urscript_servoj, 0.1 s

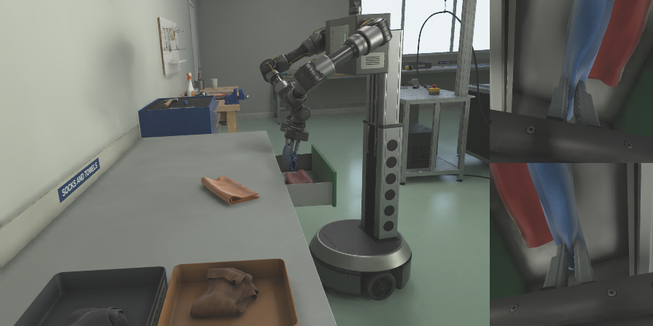R joints 67 8 -121 102 -60 -41 102, 380 -84 806, 20 2 -98, 97 -16 20, 9. L joints 66 14 -116 99 -54 -37 70, 408 83 806, 18 -9 -98, -97 16 -19, 10. Torso joints 868. Base. Camera 1005 1966 1321, -18 -95 -27, -98 20 -5
servoj([1.1736, 0.1452, -2.1116, 1.7872, -1.0441, -0.7111, 1.7726]) # right
rq_move(233) # right
servoj([1.1564, 0.2384, -2.0281, 1.7347, -0.9395, -0.6534, 1.2188]) # left
rq_move(232) # left
set_torso([0.868])
set_base([0.000, 0.000, 0.0000])

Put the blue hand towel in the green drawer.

servoj([1.1382, 0.1377, -2.1361, 1.7362, -0.9966, -0.7581, 1.7259]) # right
rq_move(242) # right
servoj([1.1311, 0.2264, -2.0674, 1.6900, -0.8636, -0.6907, 1.1698]) # left
rq_move(242) # left
set_base([0.000, 0.000, 0.0005])
